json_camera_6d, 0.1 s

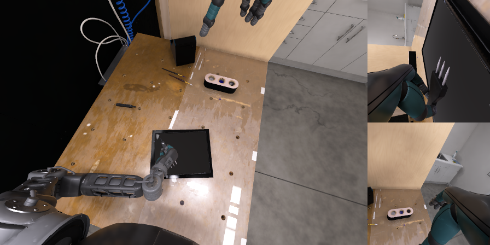R 92 -218 299, -10 28 95, 83 -50 24, 96, tips 15 -12 123, 21 106 124, 4 106 125, -13 107 122. L -92 132 705, -37 -36 86, -87 46 -18, 7, tips 15 -32 124, 15 -61 125, 7 -45 63, -11 -43 55. Camera 758, 0 -36 -93
{"right": {"position": [0.092, -0.218, 0.299], "rotation": [-0.543, -0.819, 0.186, 0.834, -0.499, 0.237], "gripper": 0.096, "thumb": [0.015, -0.012, 0.123], "index": [0.021, 0.106, 0.124], "middle": [0.004, 0.106, 0.125], "ring": [-0.013, 0.107, 0.122]}, "left": {"position": [-0.092, 0.132, 0.705], "rotation": [0.331, 0.810, 0.483, -0.869, 0.462, -0.179], "gripper": 0.007, "thumb": [0.015, -0.032, 0.124], "index": [0.015, -0.061, 0.125], "middle": [0.007, -0.045, 0.063], "ring": [-0.011, -0.043, 0.055]}}

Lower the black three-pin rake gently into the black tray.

{"right": {"position": [0.092, -0.218, 0.299], "rotation": [-0.543, -0.819, 0.186, 0.834, -0.499, 0.237], "gripper": 0.096, "thumb": [0.015, -0.012, 0.123], "index": [0.021, 0.106, 0.124], "middle": [0.004, 0.106, 0.125], "ring": [-0.013, 0.107, 0.122]}, "left": {"position": [-0.092, 0.136, 0.716], "rotation": [0.332, 0.811, 0.482, -0.869, 0.461, -0.178], "gripper": 0.000, "thumb": [0.017, -0.047, 0.120], "index": [0.017, -0.047, 0.121], "middle": [0.007, -0.045, 0.063], "ring": [-0.011, -0.043, 0.055]}}
